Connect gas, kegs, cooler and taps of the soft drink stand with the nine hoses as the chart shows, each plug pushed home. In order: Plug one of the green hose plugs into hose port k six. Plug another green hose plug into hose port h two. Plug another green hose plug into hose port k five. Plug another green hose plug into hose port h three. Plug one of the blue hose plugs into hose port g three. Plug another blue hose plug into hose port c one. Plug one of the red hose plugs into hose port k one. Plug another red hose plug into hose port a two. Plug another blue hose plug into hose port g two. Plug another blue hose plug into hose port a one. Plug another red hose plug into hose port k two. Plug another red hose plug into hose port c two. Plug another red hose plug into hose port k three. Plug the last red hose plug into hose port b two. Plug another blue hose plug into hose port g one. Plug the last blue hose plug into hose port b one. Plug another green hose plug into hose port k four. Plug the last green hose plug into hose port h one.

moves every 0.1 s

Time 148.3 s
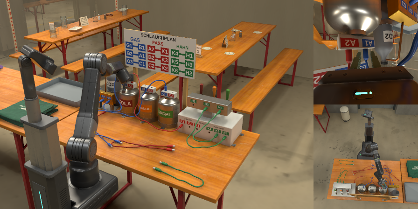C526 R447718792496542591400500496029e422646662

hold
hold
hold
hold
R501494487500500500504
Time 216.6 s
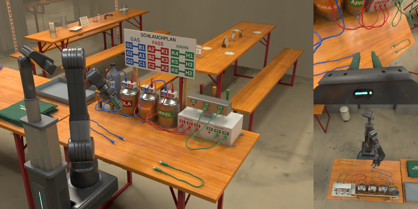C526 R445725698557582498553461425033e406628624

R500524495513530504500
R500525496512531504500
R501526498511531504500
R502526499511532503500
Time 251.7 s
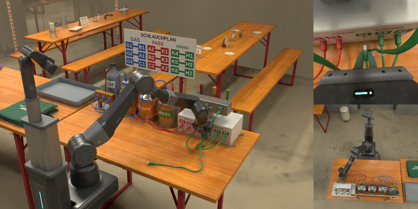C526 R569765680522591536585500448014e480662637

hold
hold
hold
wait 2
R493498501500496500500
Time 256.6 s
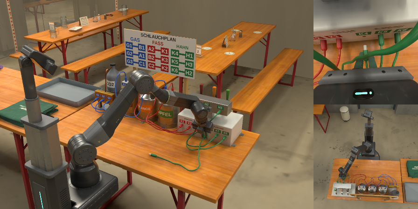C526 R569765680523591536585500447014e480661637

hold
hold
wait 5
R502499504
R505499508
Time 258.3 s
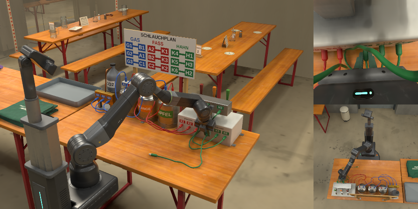C526 R574766687523590538585500448014e483666640

R505498509
R506498510
R507499512
R508499513
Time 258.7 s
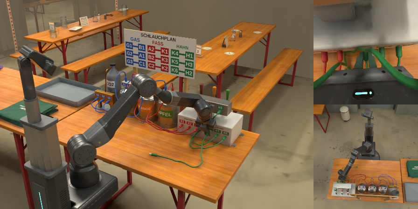C526 R574766687522590538585501448014e483668642

hold
hold
hold
hold
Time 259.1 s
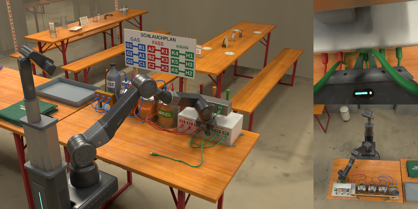C526 R575766688522590537585501448014e484669642

R503499506501501499500
R501498502500501499500
R499498500
R498498498499500500500
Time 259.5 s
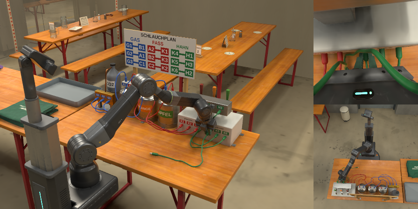C526 R575766688523590537585500447014e483667642

R498498498
hold
hold
R498498498499500501515
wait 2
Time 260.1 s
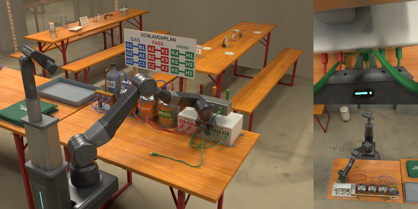C526 R575766688523590537585500448014e483667642

hold
hold
hold
hold
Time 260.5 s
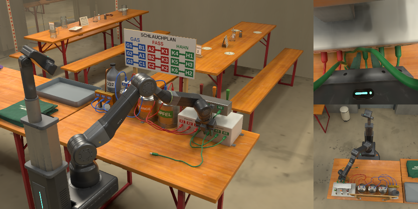C526 R574765687523590537585500448029e483667641

hold
hold
R496486496500500501505
R492472490
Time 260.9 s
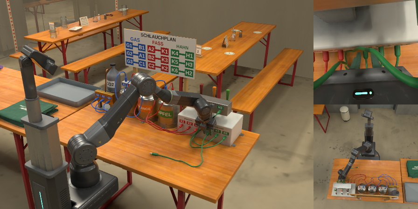C526 R574762686522590537585500448029e482666641

R489456483
R487447478
R483441473
R478444469499499500500
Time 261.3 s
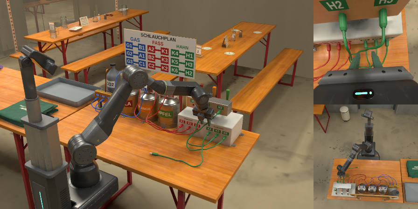C526 R568741677522590537585500448034e473653633

R470452464497494500500
R462463461496488501500
R455474462494482501500
R451482465493477501500
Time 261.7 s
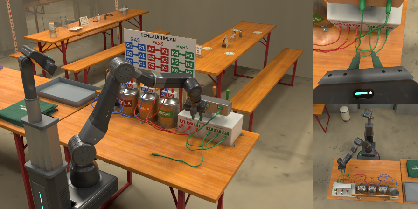C526 R551726661515593535594497466034e459641623

R448488470493473501500
R447493475494471502500
R445498479495470502500
R445502483497470502500
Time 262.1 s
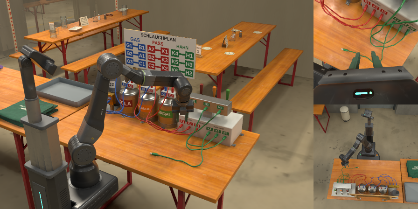C526 R529724652500595531600497507034e446634616

R445507487498470503500
R446512491499469504500
R447519496500469504500
R449525500501469504500
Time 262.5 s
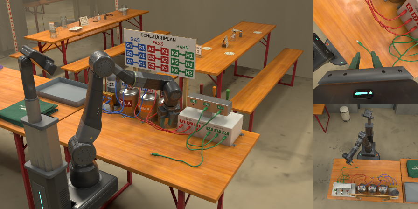C526 R510729649485595527589501545034e438631614

R455533504503470504500
R462539508504472504500
R473545512505475504500
R483547513505478504500
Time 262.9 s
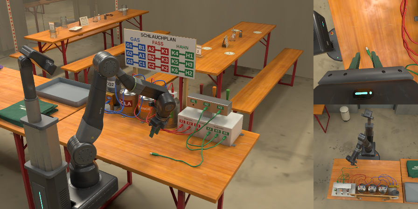C526 R493748653468592523560501580034e442633619

R493542511504484503500
R498532509503490502500
R500516505
R500505501
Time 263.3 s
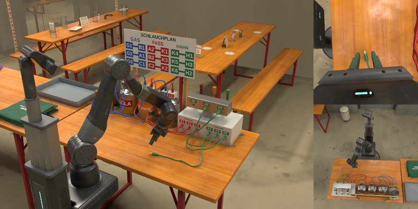C526 R493759656462590521549500587034e453639626

R499499499500500499500
hold
R499500499
R502507498500498500500
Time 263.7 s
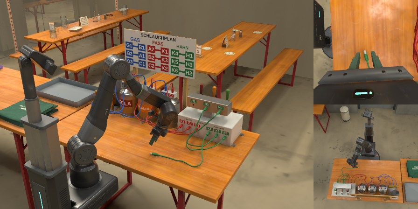C526 R493760656463590521549500587034e453638626

R504515496500496500500
R506522495500492500500
R505525495500489499500
R503525496500491499500
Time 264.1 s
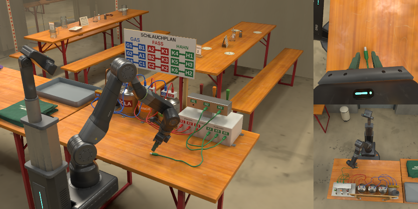C526 R495770654461591516538500593034e460643629

R501523498500495500500
R500518499
R499513500
R499508500500500499500
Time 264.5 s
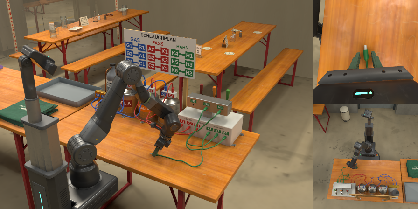C526 R496777654460590515535500594034e466648632

R499505500
R499502499
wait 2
R499499500
R499499500500500500466
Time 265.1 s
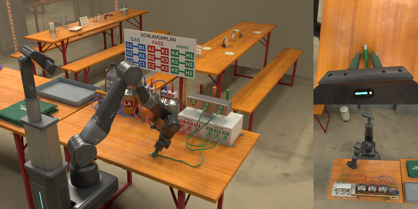C526 R496778654460591515535500594034e466648633

hold
hold
hold
hold
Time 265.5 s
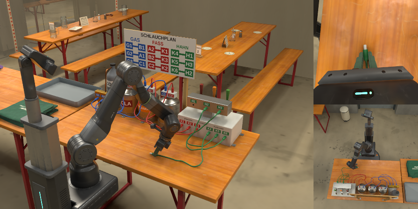C526 R496778654460591515535500594014e466649633

hold
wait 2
R498490499
R498478498
R499465496500504500500
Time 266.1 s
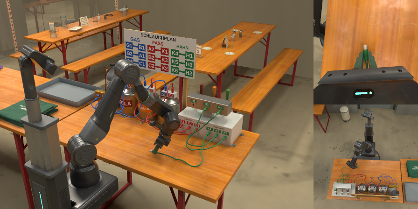C526 R495774653460591515535500594014e464646631

R501456496500509500500
R507452501500517500500
R513454508500524500500
R518459513500528500500
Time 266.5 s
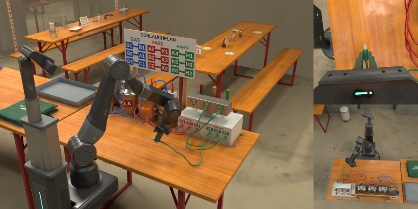C526 R500753655467591526561500579014e453638623

R521464517500529500500
R523470520500530500500
R525474521500530500500
R525478522500529500500
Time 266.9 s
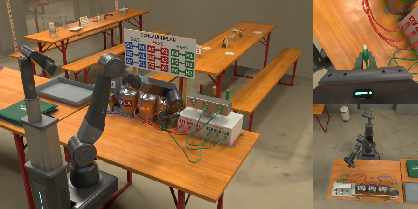C526 R510740663480591537589501546014e447635620

R525480523501529499500
R525482524501529499500
R525484524500528500500
R525487525500527500500
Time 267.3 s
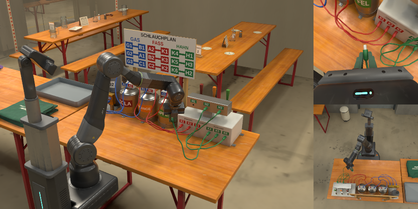C526 R522733673497591542600500506014e446634622

R525489526500527500500
R525491526500527499500
R525493527500526499500
R526495530500524500500
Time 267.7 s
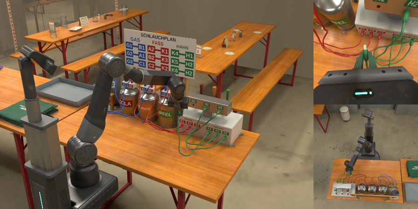C526 R533730685513591539595500468014e447636627

R527497532500522500500
R526500533500517500500
R523501532501511499500
R517501527501505499500
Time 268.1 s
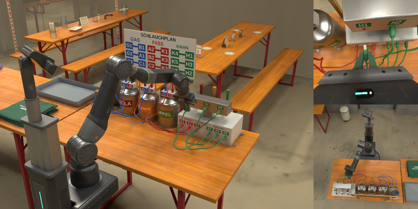C526 R543730697521591536586500449014e454642636

R511500519
R505499509
hold
hold
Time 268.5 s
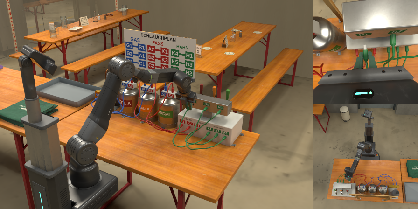C526 R547730702522591536585500448014e457645640

hold
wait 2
R502499504
R505500508
R505500510
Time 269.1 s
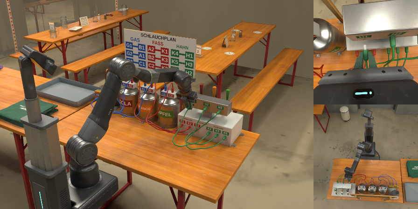C526 R547730704522591536585500448014e458646641

R504499509
R503499507
R503500507501501499500
R503499507
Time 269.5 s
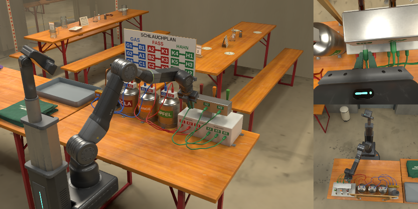C526 R550731707522591536585500448014e459649643

R503499506501500499500
R504499507
R504499508502500499500
R505499509
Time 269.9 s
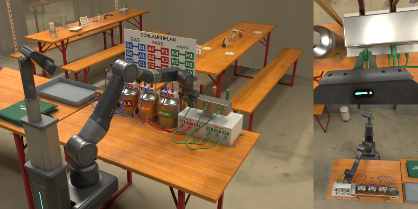C526 R551731710523590537585500448014e461650645

R505499510
R506499511
R505499509
R506500510
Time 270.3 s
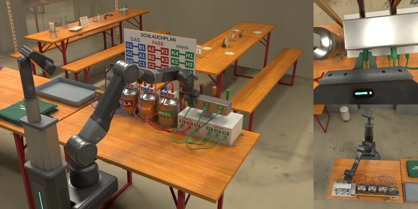C526 R552731711522591536585501448014e462652646

hold
hold
R503500506502500498500
R501499502
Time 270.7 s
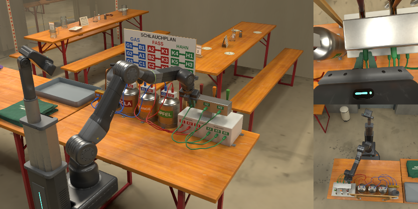C526 R552731711521591535585501448014e462652646

R499499499501500499500
R498499498
R498499498500500500500
R498499498
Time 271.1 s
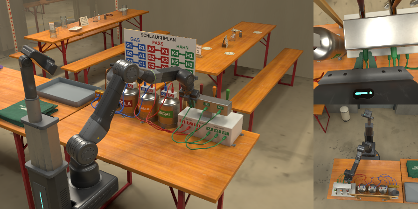C526 R552731711522591536585500448014e461651645

hold
hold
R498499498499500500515
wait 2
R498499497500500500500
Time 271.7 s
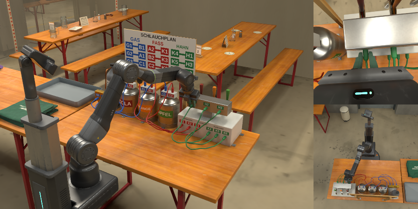C526 R552731711522591536585500448028e461651645

hold
hold
hold
hold
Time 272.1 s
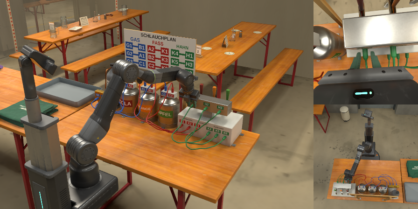C526 R552731710522591536585500448029e461650645

hold
R495487495500500500540
R490476488500500500540
R481468476500500500540
R471468467500500500540
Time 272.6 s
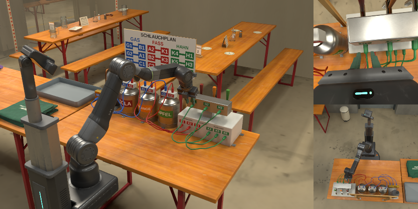C526 R548723705522591536585500448035e456645640

R462465464501500499540
R457464466502500498540
R454462470503501497525
R452461474504501496500
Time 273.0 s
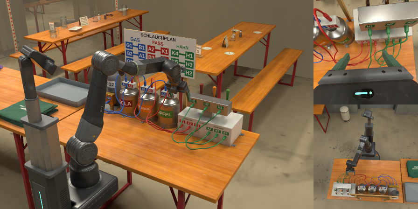C526 R531708691525589538585499447100e437632624

R451459479505500495500
R451458483506500495500
R450457486507500496500
R449458490507500496500
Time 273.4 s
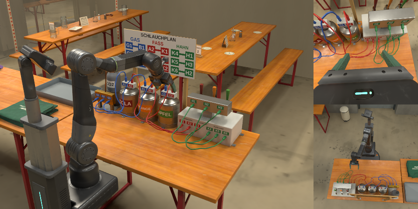C526 R510690684532583546584498446100e414626606

R446461496508499496500
R446468502508499497500
R454491510507499498500
R466515517506499498500
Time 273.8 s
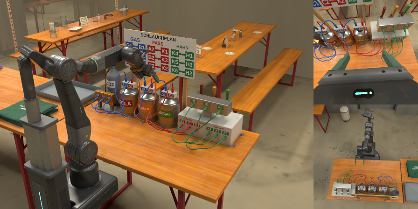C526 R488678684536575555585499447100e399626589

R483528518504499499500
R496527513
R501517506501500500500
hold
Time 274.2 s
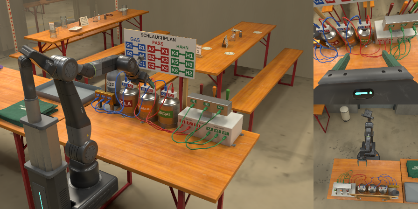C526 R484688690536573558585500447100e401626589

hold
R500500500
hold
hold
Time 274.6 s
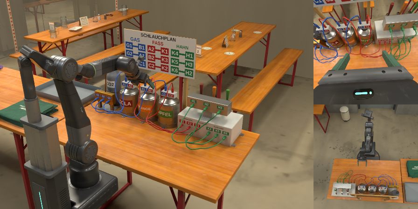C526 R484689690536573558585500447100e401626589

hold
hold
hold
hold
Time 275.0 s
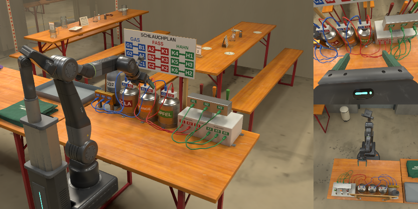C526 R484689690536573558585500447100e401626589

hold
hold
hold
hold
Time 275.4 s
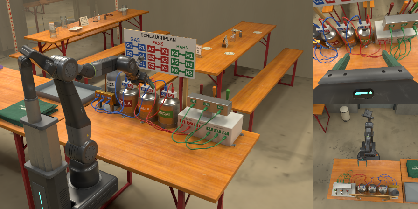C526 R484689690536573558585500447100e401626589

done
